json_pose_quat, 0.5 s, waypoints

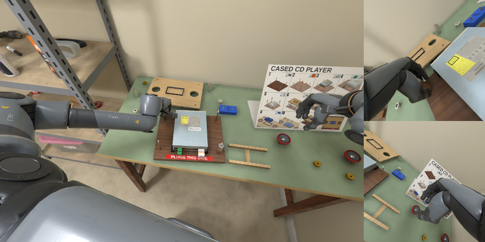R 542 -238 1083, -2 -1 -100, 98 21 -2, 30, tips 17 24 123, 26 70 124, 6 70 125, -13 40 67. L 560 266 882, 3 5 -100, -99 -12 -4, 28, tips 17 -25 123, 25 -67 124, 6 -72 124, -13 -42 59. Base. Camera 120 25 1493, 57 20 -80, 34 -94 0
{"right": {"position": [0.542, -0.238, 1.083], "rotation": [0.004, -0.626, -0.779, 0.011], "gripper": 0.030, "thumb": [0.017, 0.024, 0.123], "index": [0.026, 0.070, 0.124], "middle": [0.006, 0.070, 0.125], "ring": [-0.013, 0.040, 0.067]}, "left": {"position": [0.560, 0.266, 0.882], "rotation": [0.029, -0.749, 0.662, 0.006], "gripper": 0.028, "thumb": [0.017, -0.025, 0.123], "index": [0.025, -0.067, 0.124], "middle": [0.006, -0.072, 0.124], "ring": [-0.013, -0.042, 0.059]}, "base": [0.000, 0.000, 0.000]}

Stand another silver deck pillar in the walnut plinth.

{"right": {"index": [0.026, 0.069, 0.124], "ring": [-0.013, 0.040, 0.066]}, "left": {"position": [0.575, 0.291, 0.946], "rotation": [0.026, -0.777, 0.629, 0.007], "gripper": 0.038, "thumb": [0.017, -0.020, 0.123], "index": [0.026, -0.073, 0.124], "middle": [0.006, -0.074, 0.124], "ring": [-0.013, -0.040, 0.067]}}
